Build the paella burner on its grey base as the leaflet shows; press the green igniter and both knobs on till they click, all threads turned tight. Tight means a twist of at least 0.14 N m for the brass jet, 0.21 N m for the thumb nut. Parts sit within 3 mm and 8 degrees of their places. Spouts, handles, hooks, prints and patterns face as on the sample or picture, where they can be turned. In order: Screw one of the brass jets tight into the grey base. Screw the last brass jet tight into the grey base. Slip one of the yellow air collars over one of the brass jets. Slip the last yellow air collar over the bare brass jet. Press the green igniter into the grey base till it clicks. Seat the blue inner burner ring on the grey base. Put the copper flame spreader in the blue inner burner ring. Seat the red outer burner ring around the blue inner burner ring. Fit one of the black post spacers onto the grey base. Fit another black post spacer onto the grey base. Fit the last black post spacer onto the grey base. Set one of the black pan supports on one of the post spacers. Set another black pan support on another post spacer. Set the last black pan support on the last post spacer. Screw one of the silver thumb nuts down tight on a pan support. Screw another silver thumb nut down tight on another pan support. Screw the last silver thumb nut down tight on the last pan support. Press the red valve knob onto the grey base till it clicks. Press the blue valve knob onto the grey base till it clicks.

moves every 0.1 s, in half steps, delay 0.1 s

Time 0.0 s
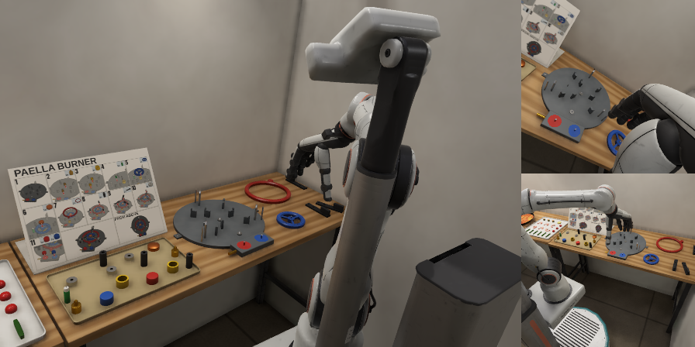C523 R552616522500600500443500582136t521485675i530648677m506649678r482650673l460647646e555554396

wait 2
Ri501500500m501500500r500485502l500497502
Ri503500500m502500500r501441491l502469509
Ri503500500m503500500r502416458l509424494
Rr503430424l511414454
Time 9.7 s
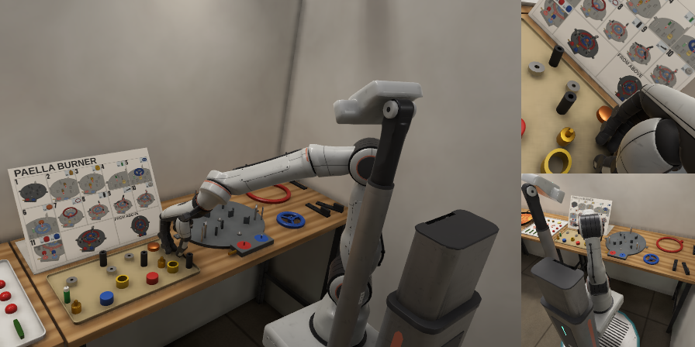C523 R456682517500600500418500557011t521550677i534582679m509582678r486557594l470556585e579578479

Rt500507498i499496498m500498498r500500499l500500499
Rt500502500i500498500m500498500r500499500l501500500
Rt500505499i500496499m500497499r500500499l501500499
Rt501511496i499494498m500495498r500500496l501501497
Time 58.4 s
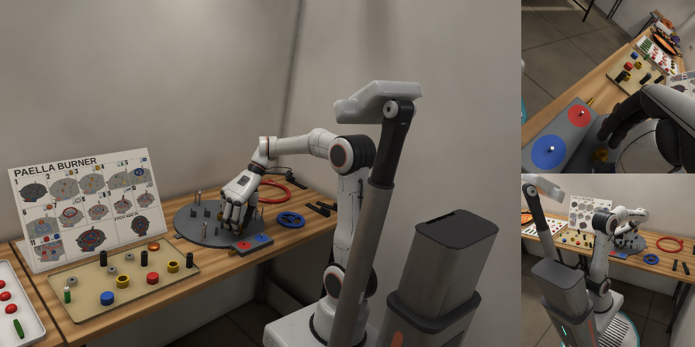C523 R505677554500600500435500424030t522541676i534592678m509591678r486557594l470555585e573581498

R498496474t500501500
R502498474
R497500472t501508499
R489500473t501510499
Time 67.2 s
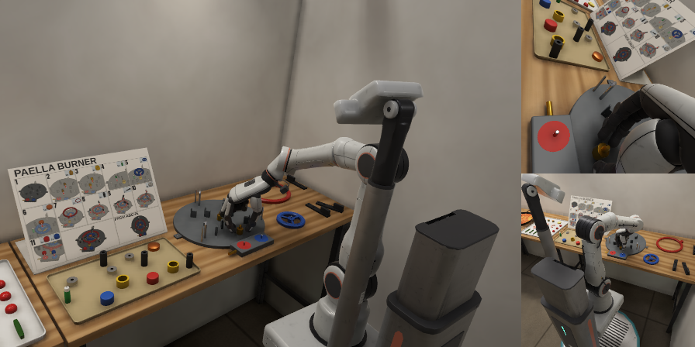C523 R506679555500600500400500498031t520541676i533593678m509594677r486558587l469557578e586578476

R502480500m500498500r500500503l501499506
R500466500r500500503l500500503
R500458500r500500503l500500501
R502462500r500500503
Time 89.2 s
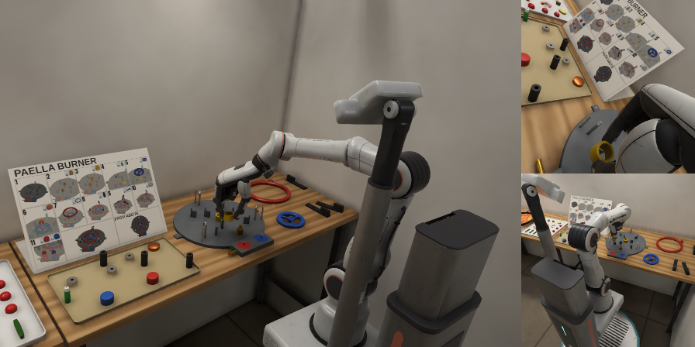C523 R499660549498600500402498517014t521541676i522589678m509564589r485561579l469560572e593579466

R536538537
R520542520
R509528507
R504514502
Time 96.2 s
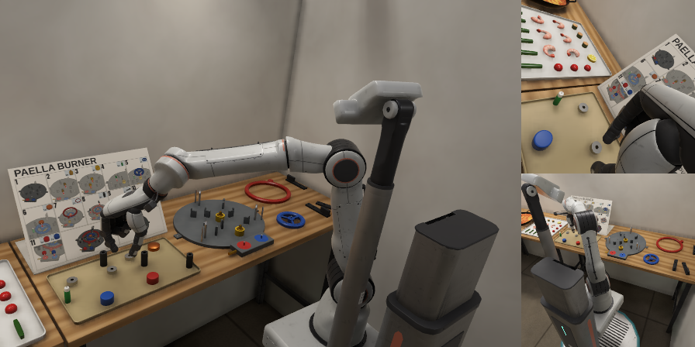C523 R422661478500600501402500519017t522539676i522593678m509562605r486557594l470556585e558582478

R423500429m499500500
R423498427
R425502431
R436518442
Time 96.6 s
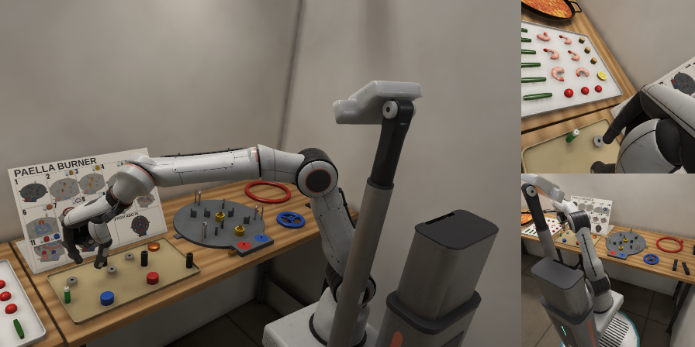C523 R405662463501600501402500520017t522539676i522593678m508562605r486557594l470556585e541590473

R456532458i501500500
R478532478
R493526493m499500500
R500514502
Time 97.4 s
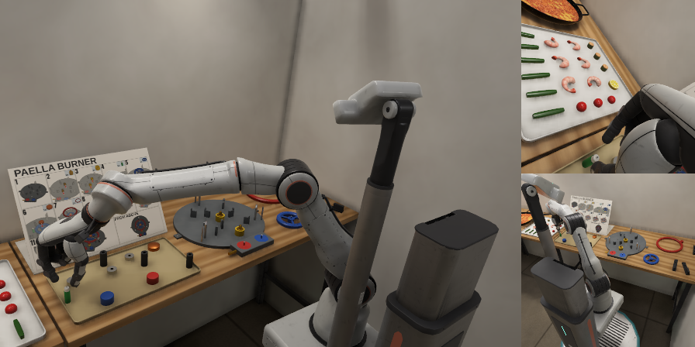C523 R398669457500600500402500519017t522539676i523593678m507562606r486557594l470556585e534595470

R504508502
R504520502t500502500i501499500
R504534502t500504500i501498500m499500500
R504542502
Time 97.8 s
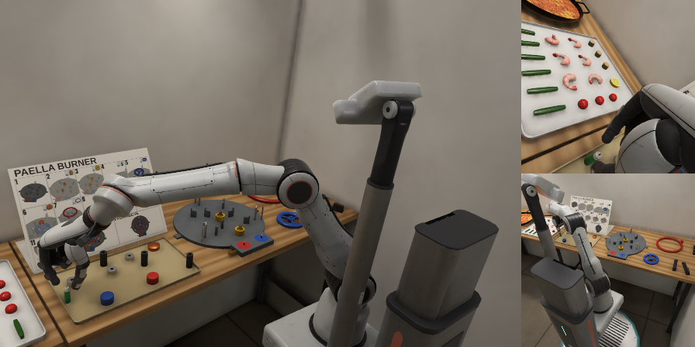C523 R399672457500600500402500519016t522540676i524592678m507562606r486557594l470556585e534594470

R502536500t500503500i500498500
R502522500t500503500
R502510500i500498500m499500500
Rt499503500
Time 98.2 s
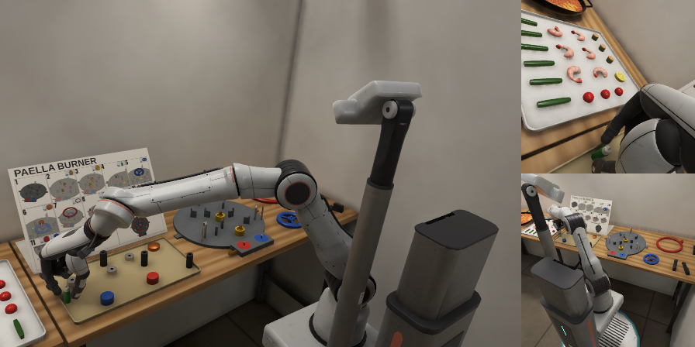C523 R399679457500600500402500519011t522544676i525591678m506562605r486557594l470556585e533595470

Rt500503500i501498500m499500500
Rt500503500i501498500m499500500
Rt500503500i501498500m499500500
Rt500503500m499500500
Ri501497500m499500500
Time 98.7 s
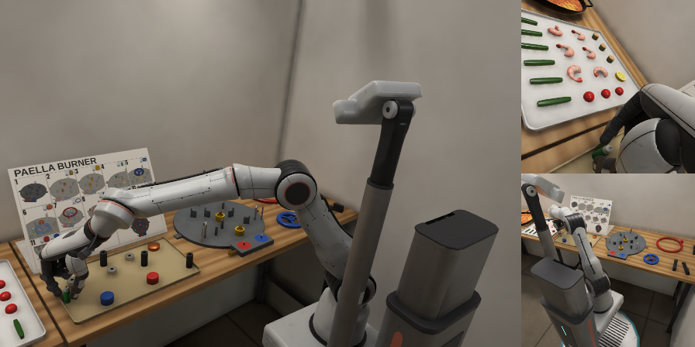C523 R399680457500600500402500519005t522549676i527588678m505562605r486557594l470556585e533595470

Rt500503500
Ri501497500m499500500
Rt499503500i500497500
Rt499503500i500497500m499500501
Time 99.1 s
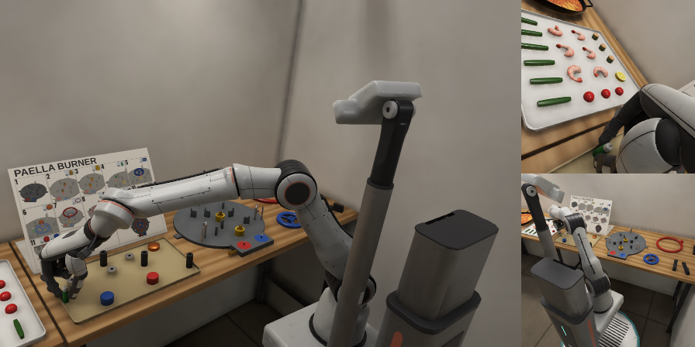C523 R399679457500600500402500519000t522552676i528586678m504562605r486557594l470556585e533595470

Rt500503500i499496500m500500501
Rt501501500i498498499m501500500
R502496502t501506498i498493497m502500497r500500497l500500497
Rt501511496i499489496m503499495r500500496l501500496
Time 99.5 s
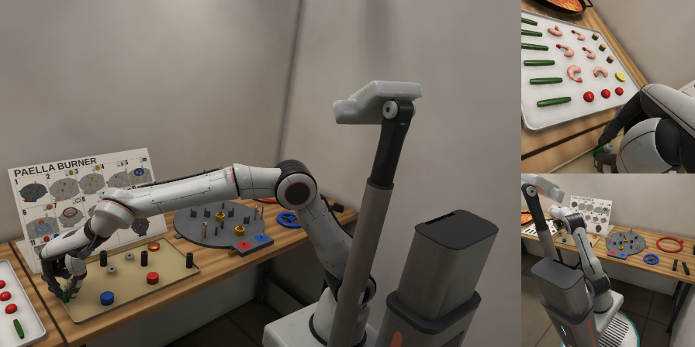C523 R399679457500600500402500519000t521553677i527584678m504561605r486557594l470556585e533595470

Rr500500496
Rt502512496i500489496m502500495r500500496l501501496
Ri499489496m501500495r500500496
R502492500i499488496r500500496l500501497
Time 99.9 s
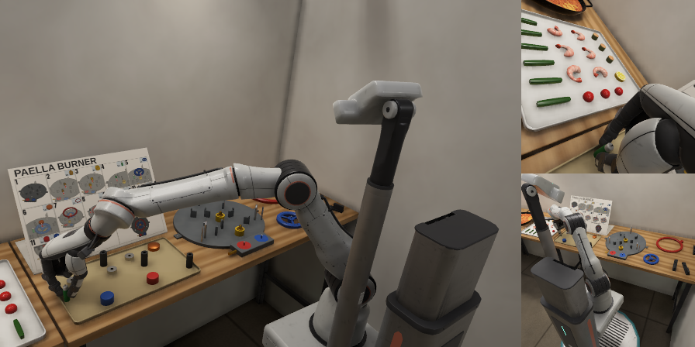C523 R399679457500600500402500519000t520554676i526583678m507561599r486557588l470556579e533595470

R504482500t502512496m501500496r500501496l500501497
R506464503i501487496m501500496r500501496l500501497
R509444511m501500496r500501496l500501497
R521438528t502513496i501486495m501501496r499501496l500501497
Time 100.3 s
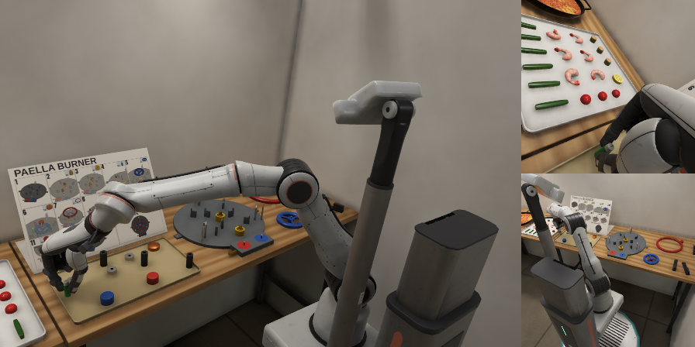C523 R399674458499600500402499519000t520554676i524583678m509561594r486558584l470558576e534594470

R539446553r499501497
R551466572i501486495m500502498r499502498l500501498
R558484581500502500500t502515495i502485495m500502498
R560496585r500502499
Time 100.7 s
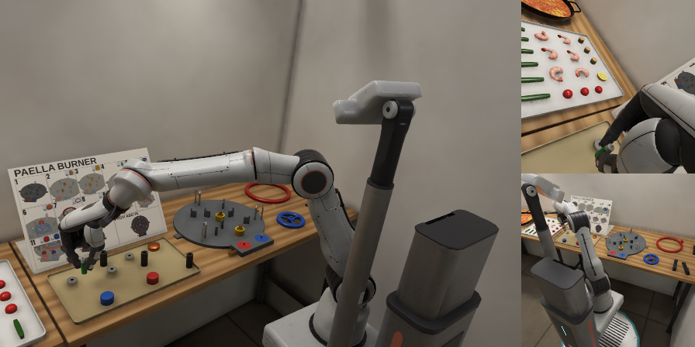C523 R407665469499600500402499520000t519554676i523583678m509563590r486559580l469559573e543589474

R562498589r500502499
R560498587i502484495
R562498587500502498500
R562498587
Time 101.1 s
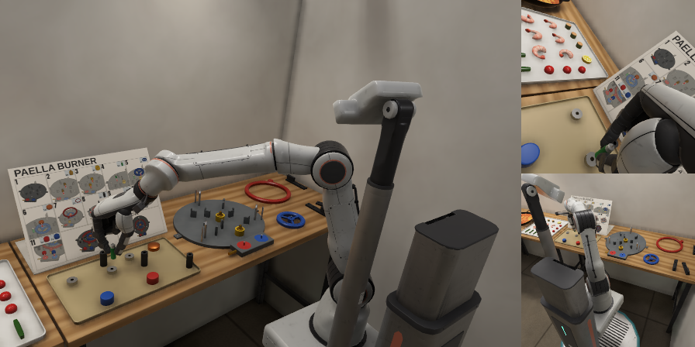C523 R422665490498600500402498521000t519554676i523583678m509564589r486561579l469559572e558582480

R562498587
R560498587
R560498587502502498500
R560500585
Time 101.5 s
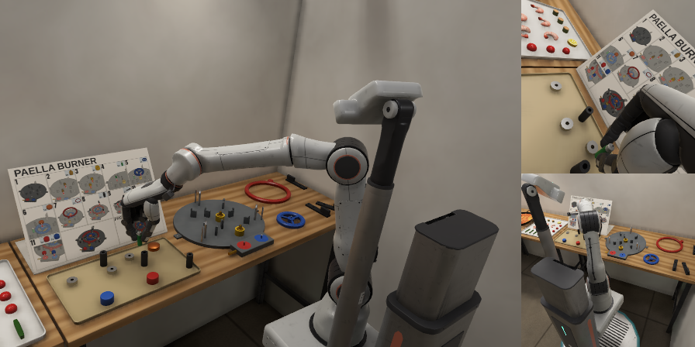C523 R434665507498600500402499521000t519554676i523583678m509564589r486561579l469559572e566580482

R562500585t501515495
R562498587
R562496587
R562498587500502498500
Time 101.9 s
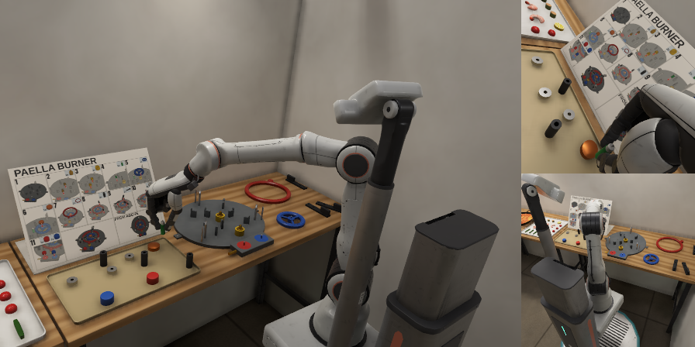C523 R447665525499600500402499522000t517554676i523583678m509564589r486561579l469559572e573579483

R562500587
R560500585
R560498587502502498500
R560498585
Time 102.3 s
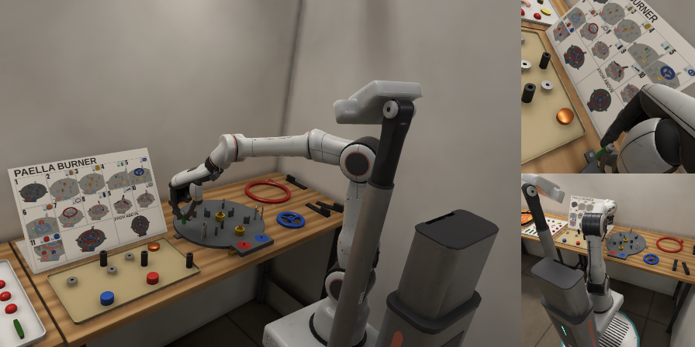C523 R462665546499600500403499523000t517554676i523583678m509564589r486561579l469559572e577579484

R560498585
R553508573
R539524555
R525534534
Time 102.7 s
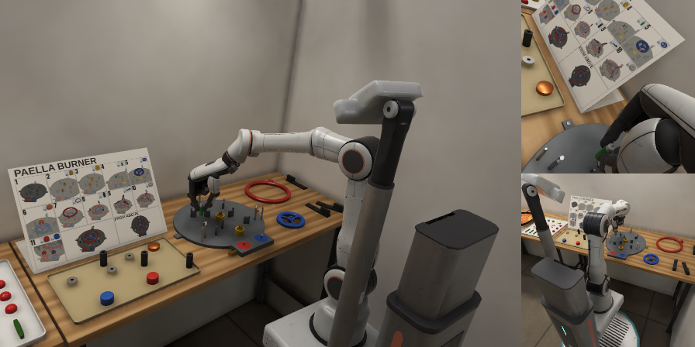C523 R472666561499600500403499523000t517554676i523583678m509564589r486561579l469559572e577579486

R511530513
R504520504
hold
hold
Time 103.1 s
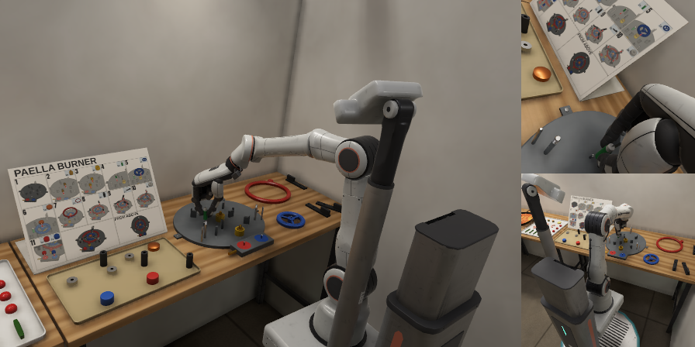C523 R474672564500600500403500523000t517554675i523583678m509564589r486561579l469559572e575579488

hold
R502502500498502502500
R502506500497502506500
R502510500495500507500
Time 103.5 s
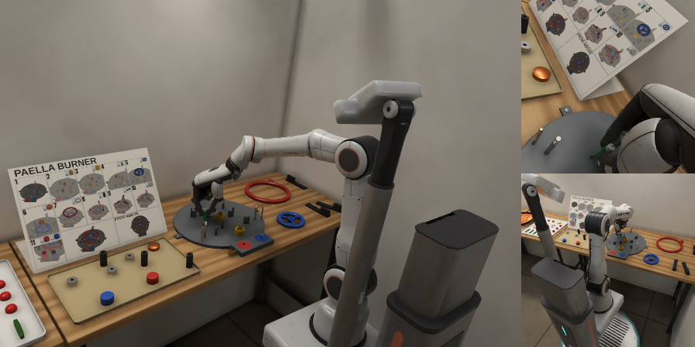C523 R474672564499600499403499524000t517554676i523583678m509564589r486561579l469559572e575579488

R502510498495500507500
R502512498496500504500
R502510500
R502510498
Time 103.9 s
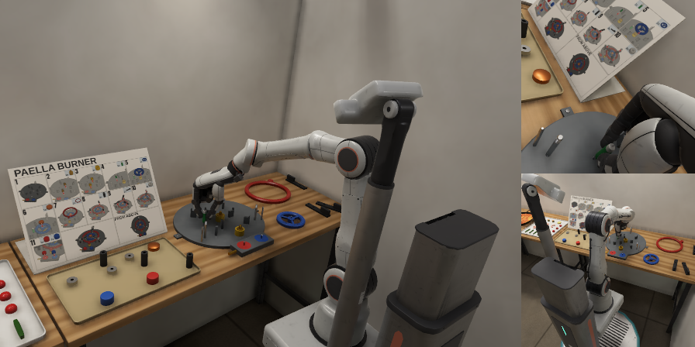C523 R474674564495600496403496524000t517554675i523583678m509564589r486561579l469559572e575579489

hold
hold
Rt502514496i503484494
hold
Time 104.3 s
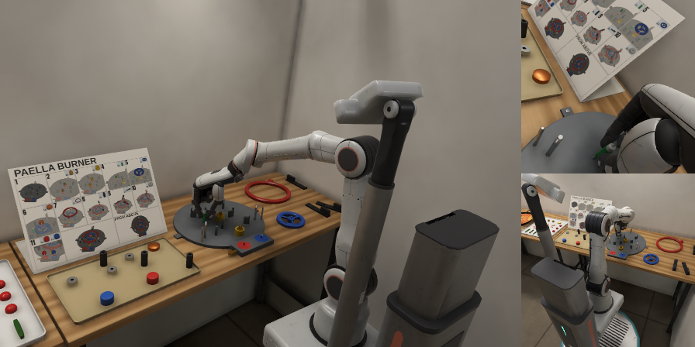C523 R474674564494600497403495524000t517555675i523583678m509564589r486561579l469559572e575579489

R502502498
R502496500
R502490500
R502486500
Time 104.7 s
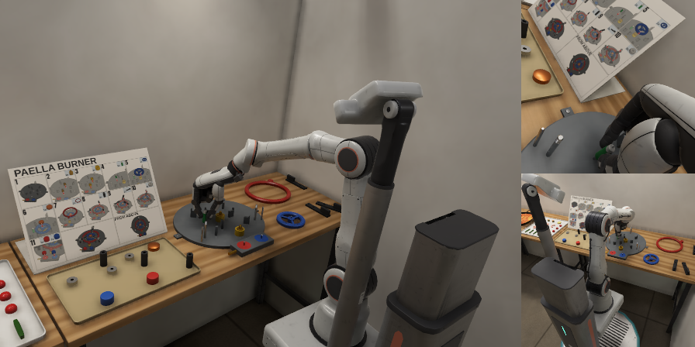C523 R474674564495600496403496524000t515554676i524582677m509564589r486561579l469559572e575580489

hold
hold
Rt505515495i501486495
hold
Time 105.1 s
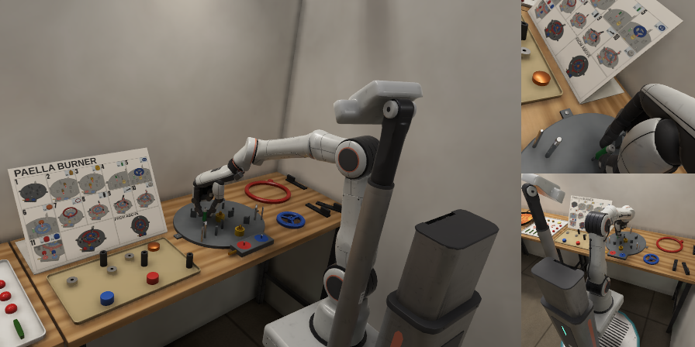C523 R474673564495600496403496524000t515554676i524582677m509564589r486561579l469559572e575579489

hold
R500500500500500498500
R500502498500500496500t506513496i501488496
R500506498501500494500t505507498i500493498
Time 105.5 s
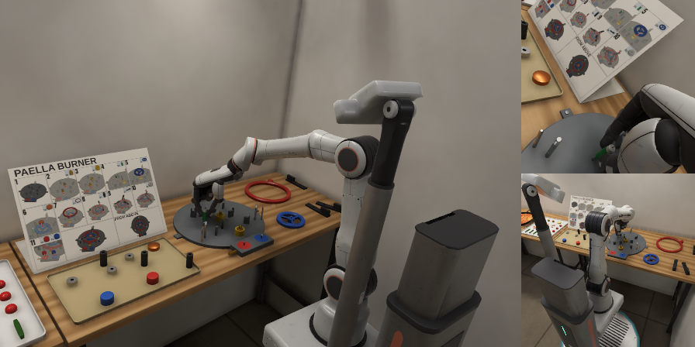C523 R474673563496600496403497524000t515554675i524582677m509564589r486561579l469559572e575580489

R500508498501500494500t505505499i500495499
R500510500
R502508500i501494498
R502508498t502508498i501492497
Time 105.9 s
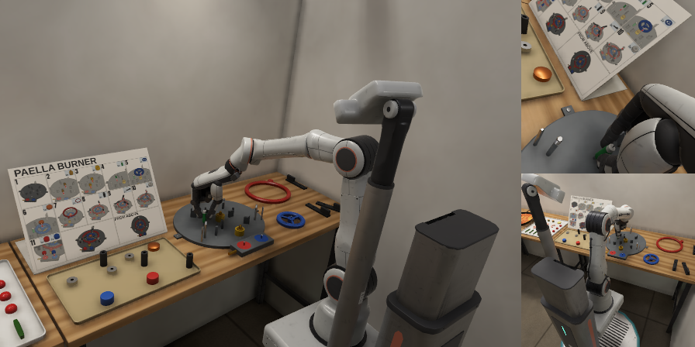C523 R473674564499600497403500524000t517553676i523583678m509564589r486561579l469559572e574580490

R502508498t503510497i501490497
Rt503512496i501489496
Rt503514496i502488496
Rt503516495i502485495
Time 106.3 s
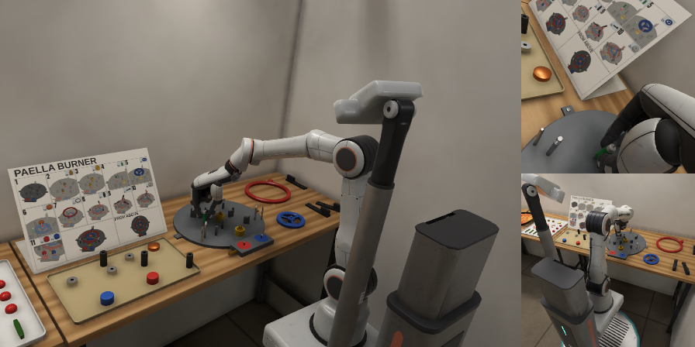C523 R473674564499600497403500524000t517554676i523582677m510564589r486561579l469559572e574580490

R504500498
R504494498i502485495
R502488500
R500484500
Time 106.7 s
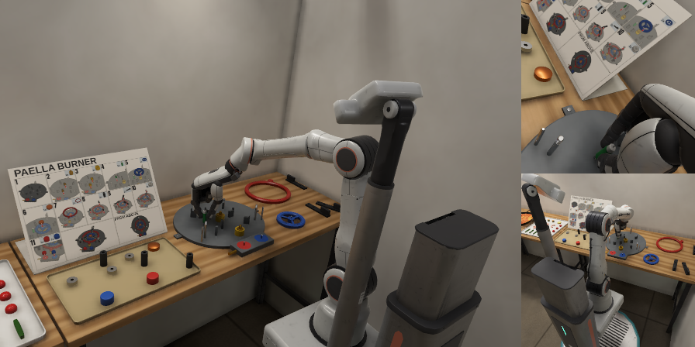C523 R474674563499600497403500524000t517554676i523583677m510564589r486561579l469559572e574580490

hold
R502496498
hold
hold
R502500500500500502500
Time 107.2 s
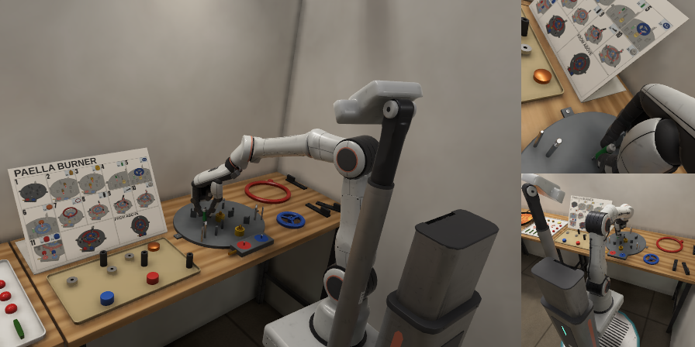C523 R473672563499600497403500524000t517554676i523583677m510564589r486561579l469559572e574580489

R502504500503500506500
R504508500503500506500
R504510500503500506500
R502510500
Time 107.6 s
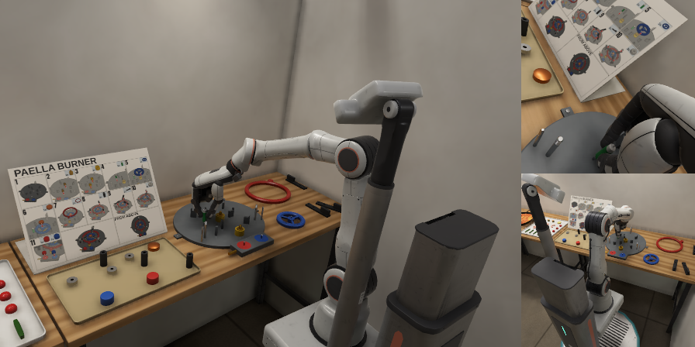C523 R473674563495600498403496524000t517554676i523583677m510564589r486561579l469559572e575579488

R502510500
hold
hold
R502500498
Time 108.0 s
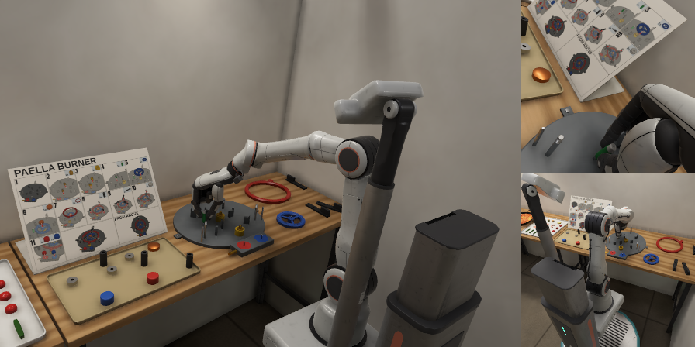C523 R473675564495600499403495524000t517554675i523583677m510564589r486561579l469559572e575579488

R502494498
R502490500
R500484500
hold
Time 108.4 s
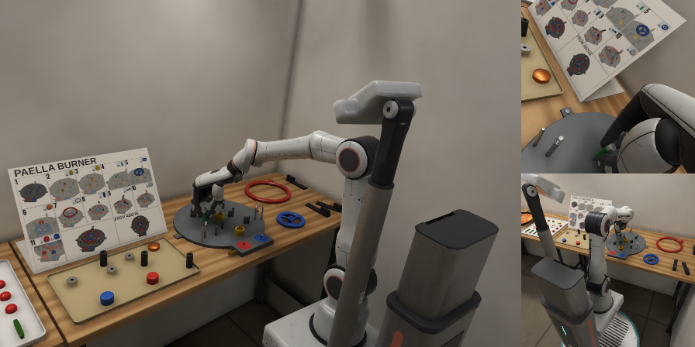C523 R473673563495600498403496524000t517554676i523583677m510564589r486561579l469559572e576579488

R502494500
hold
hold
R504504498
R504508498
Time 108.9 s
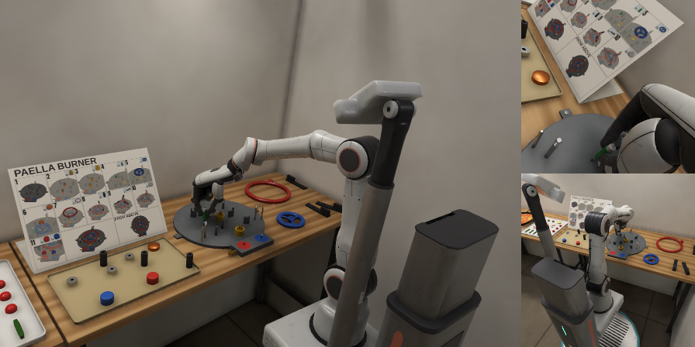C523 R473672563495600498403496524000t517554676i523583677m510564589r486561579l469559572e576579488

R504510498500500502500
R504508500
R504508500
R502508498
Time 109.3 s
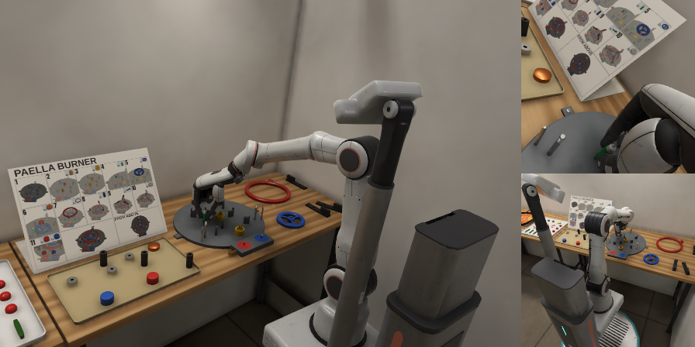C523 R474675563494600499403495524000t517554676i523583677m510564589r486561579l469559572e576579488

hold
R502502500t502515495
hold
hold
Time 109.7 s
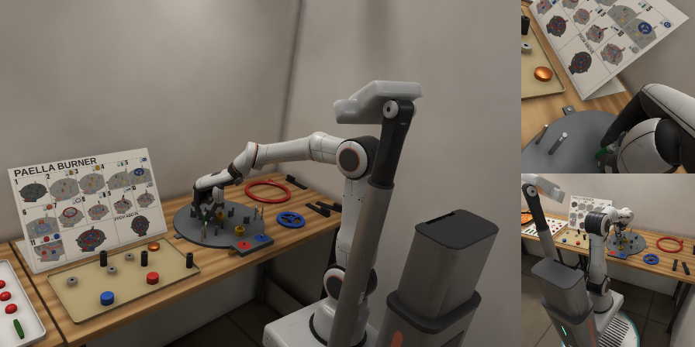C523 R474676563494600498403495524000t517554675i523583677m510564589r486561579l469559572e576579488

R502504500t503519494i503481493m500500501
R502512500t504530488i505470487r500500501l501500501
R502516500t505533486i506467485
R502514500t506533486i503467485r499500500
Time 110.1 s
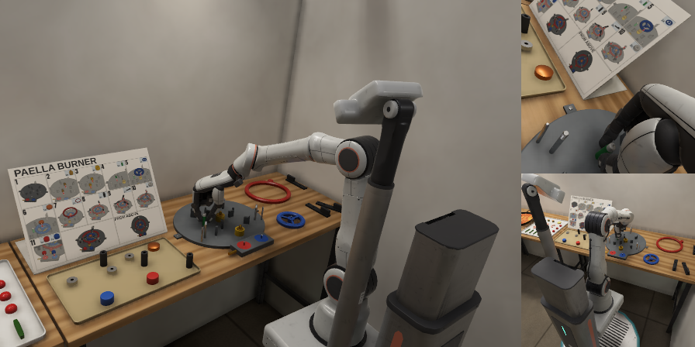C523 R474678563494600498403495524000t510558674i529578677m510564590r486561580l469559573e575579489

R502514500t513531488i499472487m500500499
R505518506t518531488i503471486l500500499
R505522506t520531488
R505526508t519531488
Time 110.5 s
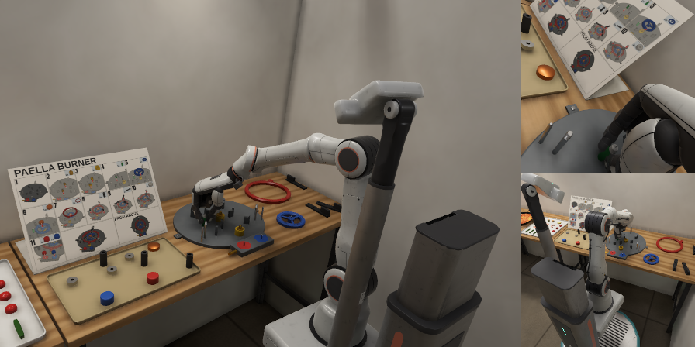C523 R473679562493600498403494524000t505558673i526576676m510564589r485561580l469559572e575579489

hold
hold
R505518510
R505508510
R505500510
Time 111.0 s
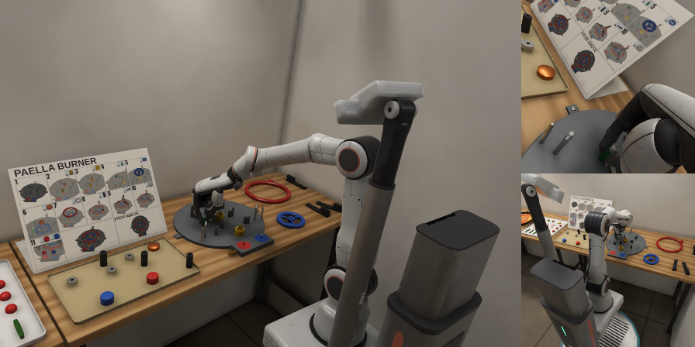C523 R473679562493600499403494524000t504558673i525575675m510564589r485561580l468559572e575579489

R505494510
R505494510502500500500
hold
hold
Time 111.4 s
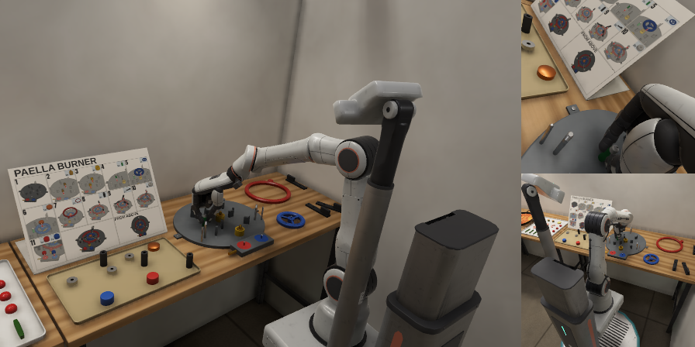C523 R473678562494600498403495524000t504558673i525576676m510564589r485561580l468559572e575579488

Rt510516495i501486494
Rt500499500i500499500
R505496512i500501500
Rt501499500i500501500
Rt501498500i499502500
R505496510t501497500i499503500
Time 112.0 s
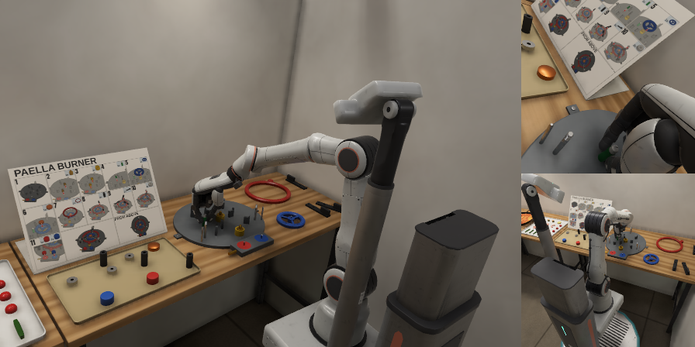C523 R473678562494600498403495524000t503555673i525577676m510564589r485561580l468559572e575579489

Rt508487502i498513501m500498506r500497504l501498504
Rt512485503i496520502m500499506r501496505
Rt512488503i496519501m499499511r501498509l501497508
Rt509495502i498508501m499500507r500499506l500499505
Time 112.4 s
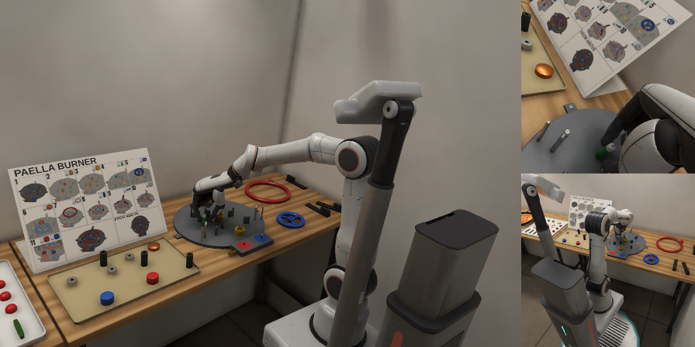C523 R474678563494600499403495524010t511544675i523590677m510562593r485558583l469557575e575579489

Ri500498500m499501506l501499503
Rt503500500i500494500m500500503r500500503l501500502
R502498498t502500500m500500503r500500503l501500502
Ri500497500m500500503r500500503l500500502
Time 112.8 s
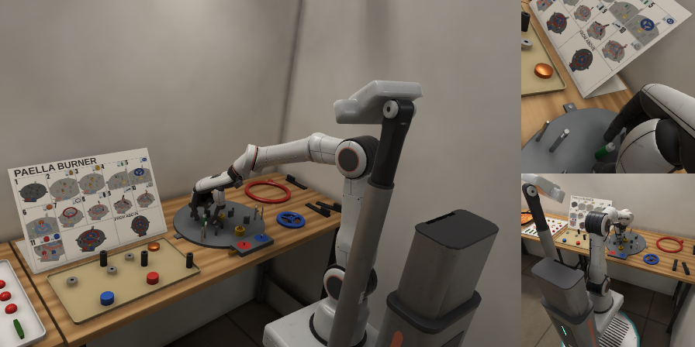C523 R474678563494600499403495524019t520539677i521596678m509562601r486557589l469556580e575579489

R500498498m500500503r500500503l500500503
Rm500500503
hold
hold
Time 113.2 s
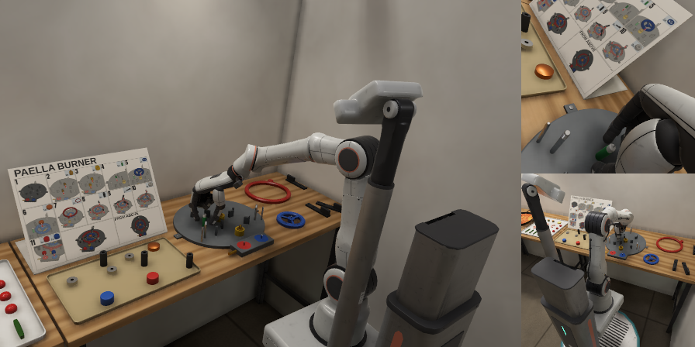C523 R474678563494600499403495524017t521539677i522594678m509562605r486557594l469556584e575579488

R502492500
R502482500
R502464500
R502450498
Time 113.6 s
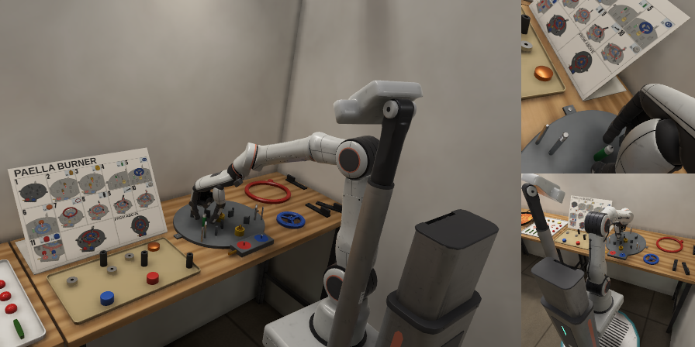C523 R474674563494600499403494524017t521539677i522594678m509562605r486557594l469556584e576579487

R502444498
R502446500
R502460500
R502476500
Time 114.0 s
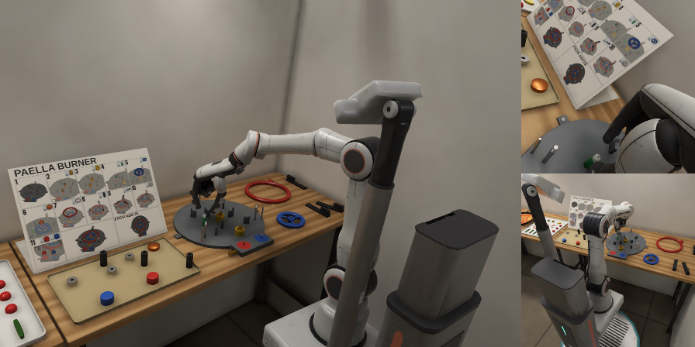C523 R474664563494600499403494524017t521539677i522594678m509562605r486557594l469556584e578579485

R502488500
hold
hold
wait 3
R502500502
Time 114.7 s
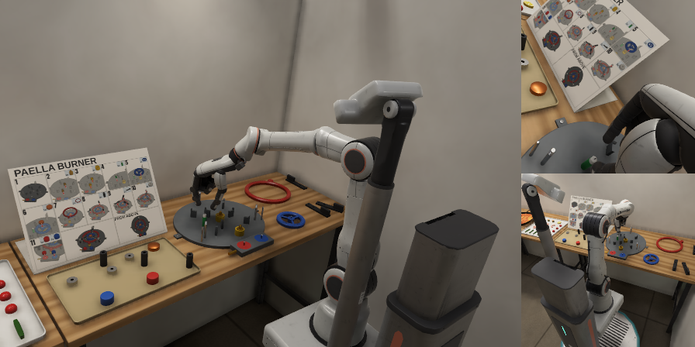C523 R474662563494600499403495524017t521539677i522594678m509562605r486557594l469556584e578579485

hold
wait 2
Rt500498500i500502501m500500501
Rt500487502i500516503m499501514
Rt500468503i503534503m498516546
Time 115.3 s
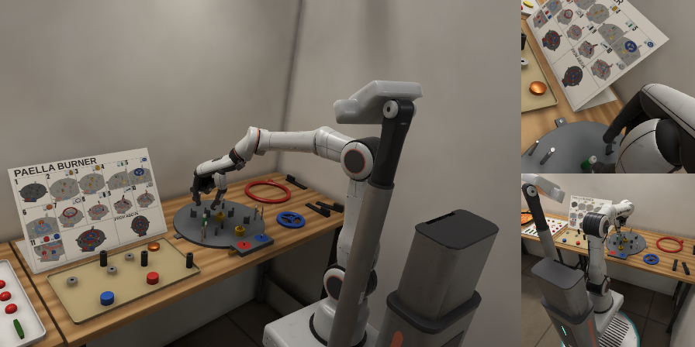C523 R474662563494600499403495524019t521538677i522596679m509562606r486557594l469556584e578579485

Rt500456500i508544499m496557566
Rt501459496i508534496m499575554
Ri509521495m502562523
Ri505509498m503537503
